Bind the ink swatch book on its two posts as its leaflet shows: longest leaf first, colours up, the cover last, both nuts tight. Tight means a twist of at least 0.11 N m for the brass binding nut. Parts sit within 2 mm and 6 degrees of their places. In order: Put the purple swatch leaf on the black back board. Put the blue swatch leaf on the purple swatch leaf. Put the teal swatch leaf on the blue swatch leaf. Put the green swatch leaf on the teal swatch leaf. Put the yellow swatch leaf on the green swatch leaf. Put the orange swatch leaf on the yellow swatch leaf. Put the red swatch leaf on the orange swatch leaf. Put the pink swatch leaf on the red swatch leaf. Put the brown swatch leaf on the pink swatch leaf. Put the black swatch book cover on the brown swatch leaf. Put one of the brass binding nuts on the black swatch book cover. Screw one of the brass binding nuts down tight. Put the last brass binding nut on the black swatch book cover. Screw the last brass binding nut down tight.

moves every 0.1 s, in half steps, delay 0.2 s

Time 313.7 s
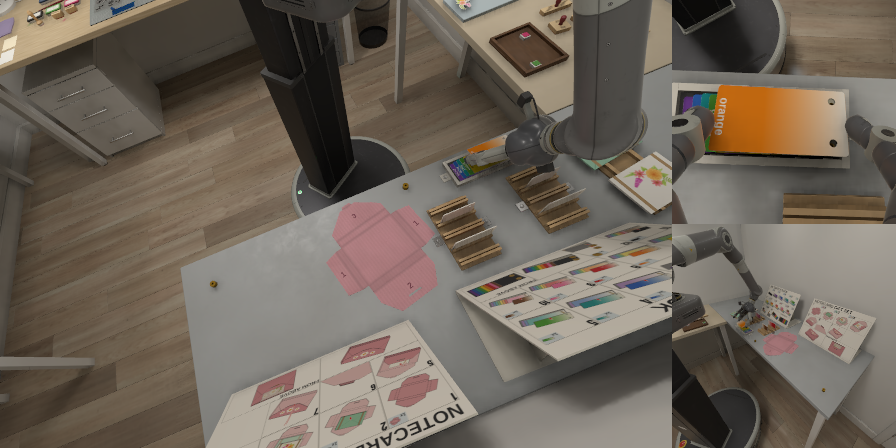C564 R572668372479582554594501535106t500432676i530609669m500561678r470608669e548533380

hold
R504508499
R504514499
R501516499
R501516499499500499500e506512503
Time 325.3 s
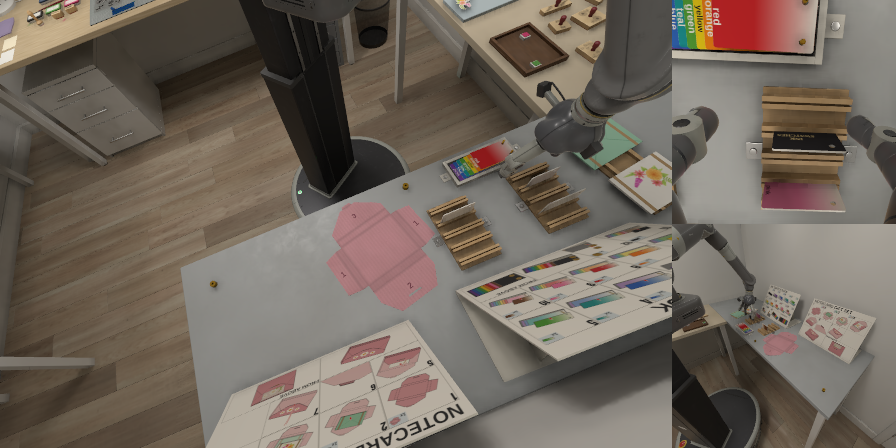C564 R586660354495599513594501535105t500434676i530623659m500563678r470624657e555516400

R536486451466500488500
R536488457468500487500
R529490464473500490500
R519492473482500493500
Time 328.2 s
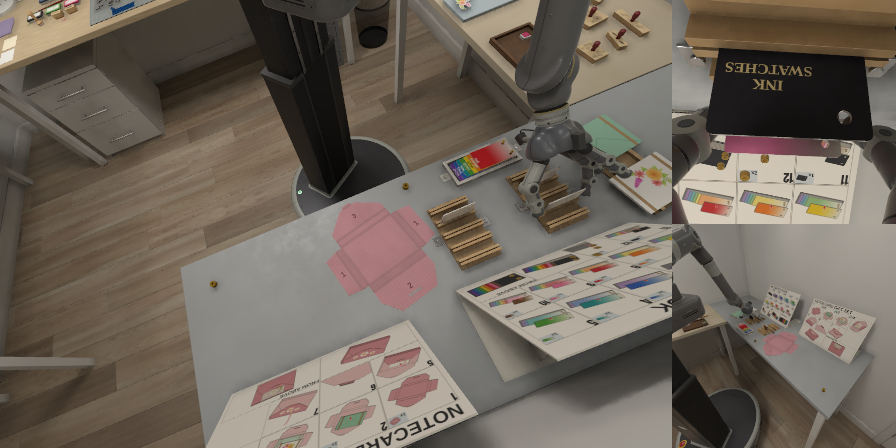C564 R600671336526572435593500537094t500439676i530625657m500557678r470625657e568531419

Rt500504500m500495500
Rm500495500
Rt500501500i500499501m500497500
R500498500t500502501i500495505m500495500r500494505
R500486500i500493506r500493506
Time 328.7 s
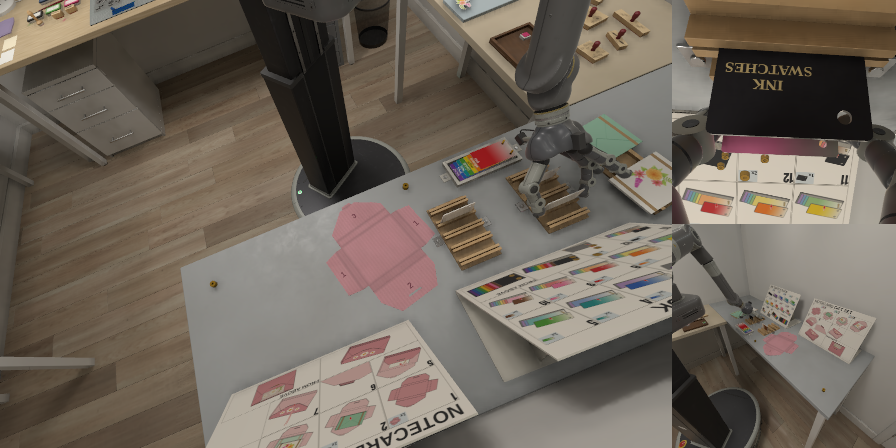C564 R600671336526572435593500537088t500441676i530625657m500552678r470625657e568531419

R500470500501500501500t500504500i500493506m500494499r500493506
R501456499510500504500i500494504r500492506
R500450497518500507500i500494504r500492505
R497448497527502510500t500504500i500494504m500495500r500494504
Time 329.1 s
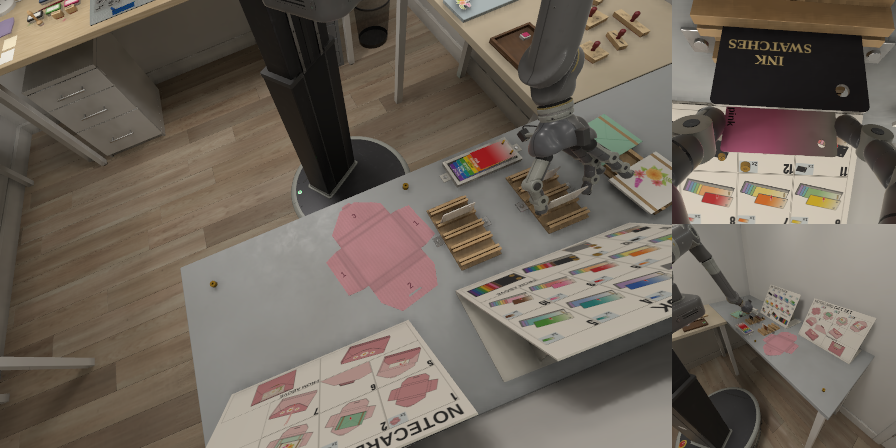C564 R600665336525574437593500537087t500441676i530617663m500551678r470617664e566525420

R494450503531502512500i500494504r500495503
R490462515532502513500
R481476527534502515500
R475488535537500515500
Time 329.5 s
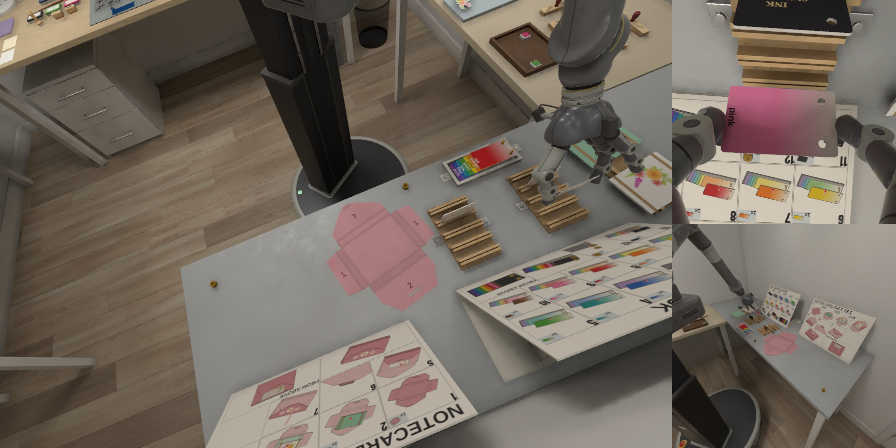C564 R598655338518587454593500537087t500441676i530610668m500552678r470609668e560513417

R470494538535500513500
R467498541535502513500
R470500543535502513500e490496481
R470500543534500515500e493502479
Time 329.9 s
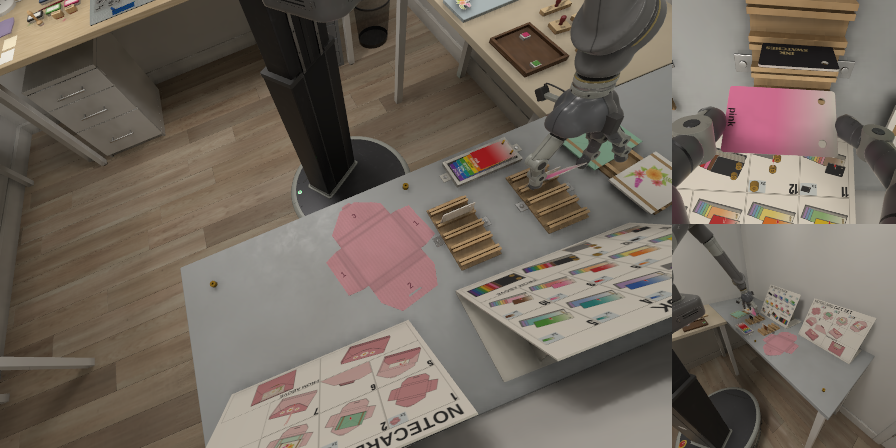C564 R593654345510596474593501537087t500441676i530609668m500552678r470609668e557508414

R468500542535500516500e493504473
R468500542537502515500e493508467
R468502542537502515500e493514467
R470502541535500513500e495520466
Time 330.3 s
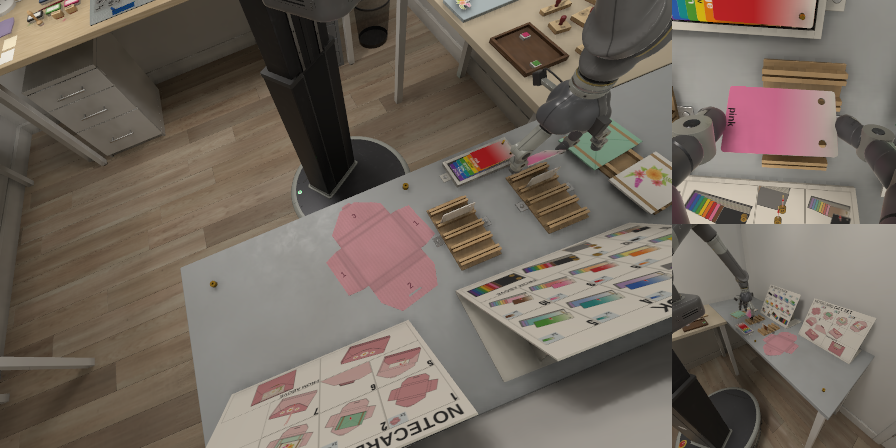C564 R586654355499600499593501537087t500441676i530609668m500552678r470609668e555507410

R470504541535500513500e498526463
R471512536534502515500e501536458
R477520531535502513500e501548452
R481528527537502515500
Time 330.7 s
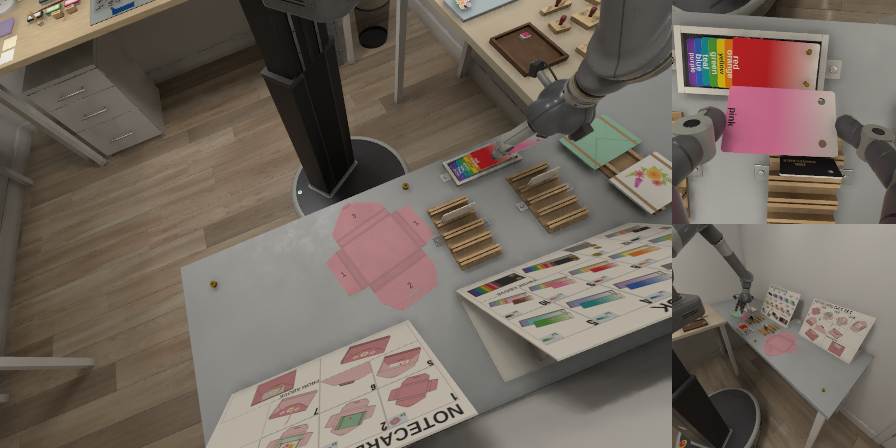C564 R579654365489597524593501537087t500441676i530609668m500552678r470609668e554510403

R486536520535500513500
R491546514535500513500
R493552507534502512500
R496548504528502509500
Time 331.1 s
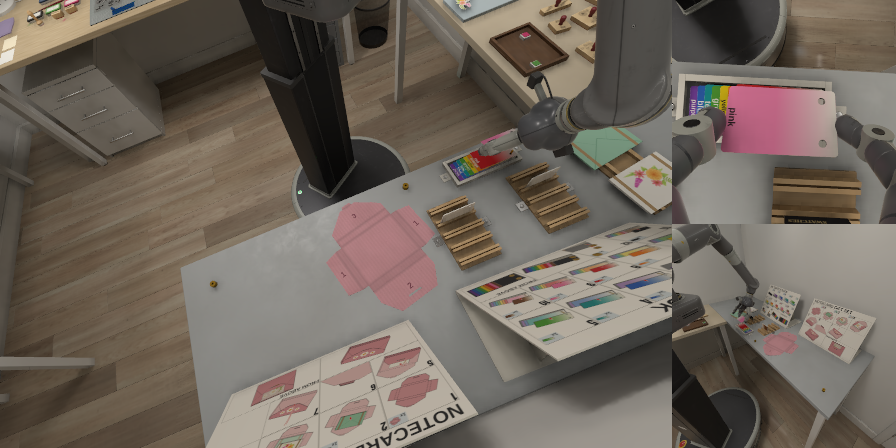C564 R575661371480586548593502537087t500441676i530609668m500552678r470609668e554523392

R499536501521502507500
R499520501
hold
hold
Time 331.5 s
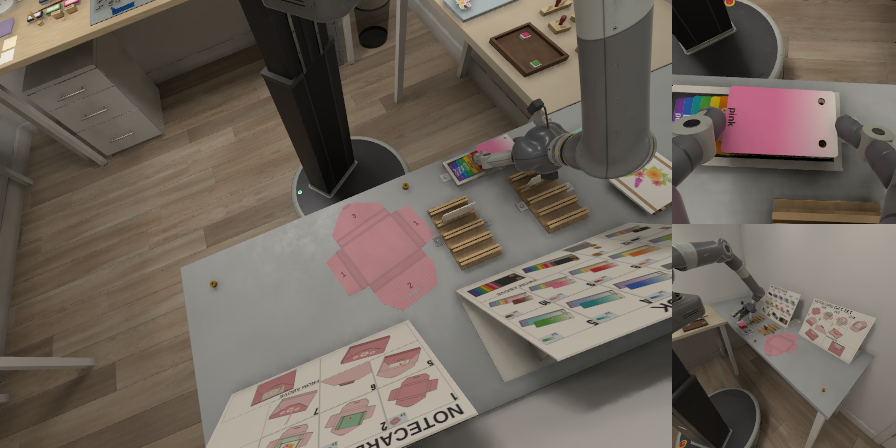C564 R574670372474573563593502536087t500441676i530609669m500552678r470609668e553546382

hold
R503504500501500501500
R506510500
R504514501
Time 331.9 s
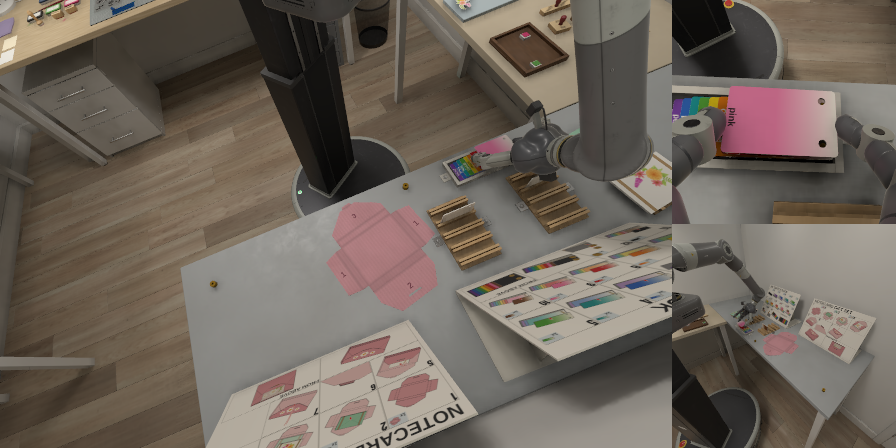C564 R574670372475573563593501536087t500441676i530609669m500552678r470609668e553546382

R500512500
hold
hold
R500500500
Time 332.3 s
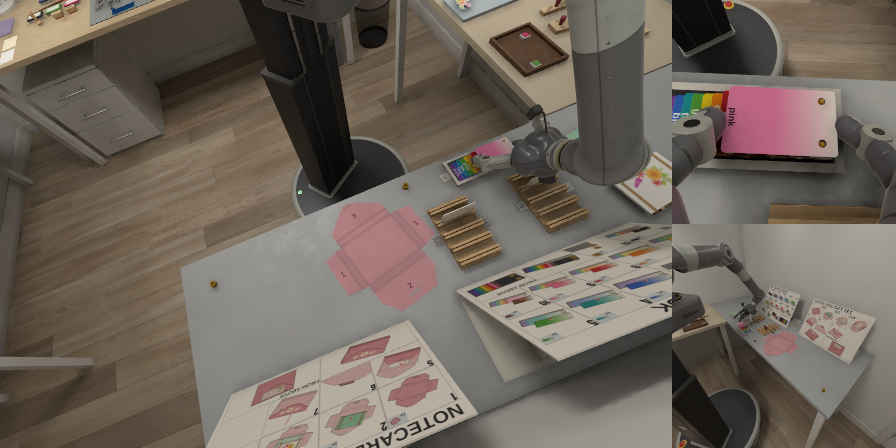C564 R575672372474573564593502536087t500441676i530609669m500552678r470609668e553549382

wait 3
Rt500503500i500499501m500496500
Rt500501500i500499500m500499500
Rt500499500i500500499m500501500
Rt500497500i500501499m500502500
Rt500496500m500503500
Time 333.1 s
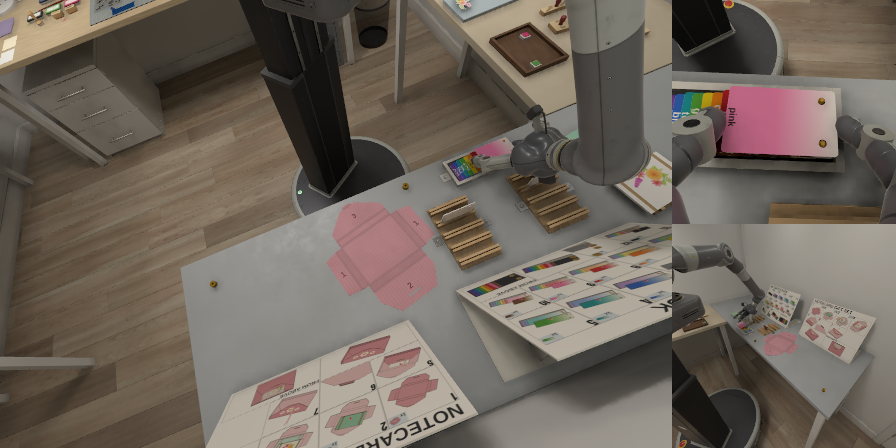C564 R575672372474573563593502536088t500441676i530608669m500552678r470609668e553549381

R500498500i500501500m500503500
R499482493492500494500i500502499m500504500r500502499
R496464484480500488500t500501500i500508495m500504500r500509494
R486456474470500487500i500511493r500511492
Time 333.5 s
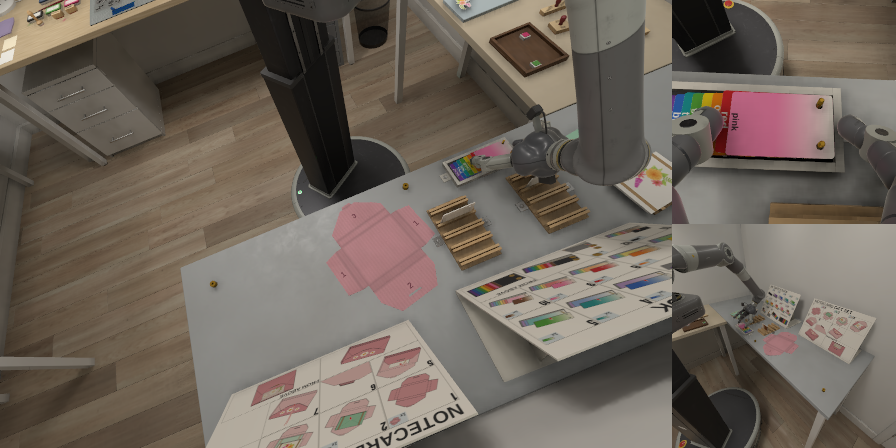C564 R575672372475573563593502536094t500438676i530610668m500555678r470609668e553549381

R474462467468500487500i500511492r500511492e498402533
R462472456465500487500i500507494r500508494
R453480451465498487500i500504496r500505496
R450480451465498487500i500502498
